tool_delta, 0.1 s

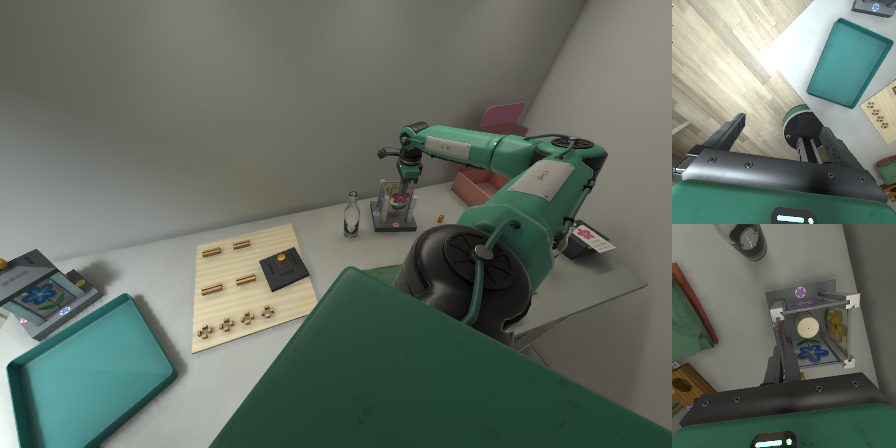R 237 540 713, 0 100 0, -3 0 100, 3. L -660 255 -110, 0 100 0, 55 0 84, 110. Base. Head -57 44. Camera 718, 0 70 71, 100 0 0

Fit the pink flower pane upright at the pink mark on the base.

R499500531500500500497 L500500500 B500500500
